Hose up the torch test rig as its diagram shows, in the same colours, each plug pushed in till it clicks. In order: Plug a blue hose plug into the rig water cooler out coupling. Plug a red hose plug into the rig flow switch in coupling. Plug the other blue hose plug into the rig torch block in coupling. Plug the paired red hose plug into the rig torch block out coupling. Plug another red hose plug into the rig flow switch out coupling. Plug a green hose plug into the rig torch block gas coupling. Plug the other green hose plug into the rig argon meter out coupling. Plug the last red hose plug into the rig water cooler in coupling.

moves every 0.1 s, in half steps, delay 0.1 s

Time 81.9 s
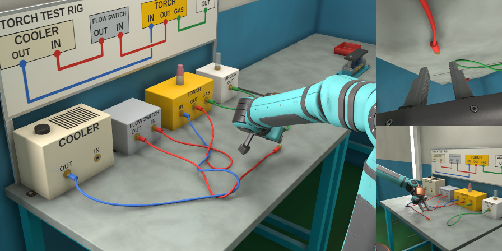C527 R570673567545564562419500559032

R521556521
R519554521
R515546517
R512530510
hold
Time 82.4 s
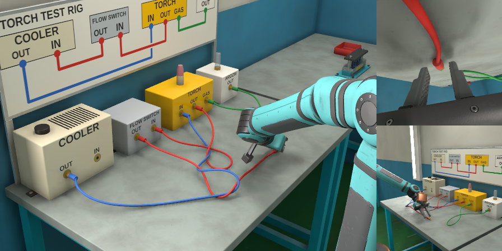C527 R574683571545564562419500559032

hold
R502498498500500500468
hold
hold
hold
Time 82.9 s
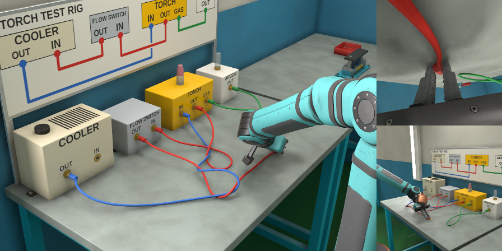C527 R574684571545565562419500559013

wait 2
R496476492
R487452484
R463426471500492500500
R433412458500482500500
R394422448500464500500
R360438443500450500500
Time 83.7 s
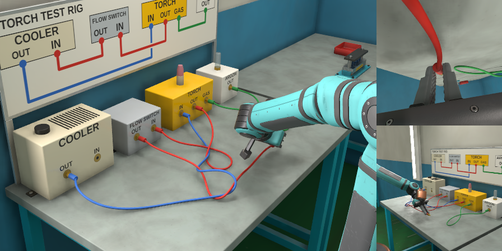C527 R568674567542564564416500555013

R338454440500440500500
R326464438500436502500
R322470436500434502500
R320474434500432502500
R318480431500430502500
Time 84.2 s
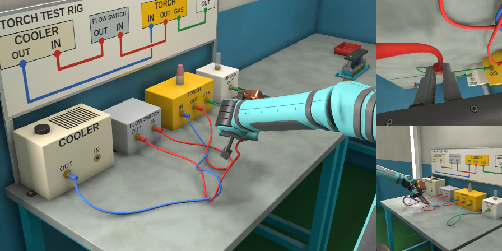C527 R540666557518564574403501523013

R318486431500430502500
R318494429500430502500
R318500429500430502500
R316508427498430502500
R319516425498432502500
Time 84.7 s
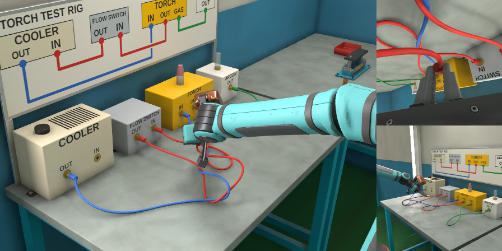C527 R505664544484564575402501478013

R319522425498432502500
R323526426500432502500
R328524430500434502500
R338524436500440502500
R358522455500450502500
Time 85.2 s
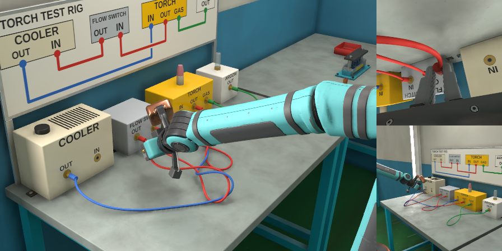C527 R471668530454565560422501438013

R381522480500464502500
R410518503500478502500
R433516518
R459508519
R480504513
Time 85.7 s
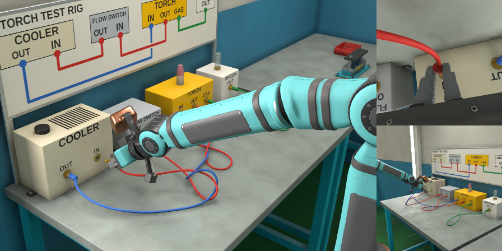C527 R448672525440565547438501421013

hold
hold
R500498500
hold
hold
R498496502500500502500
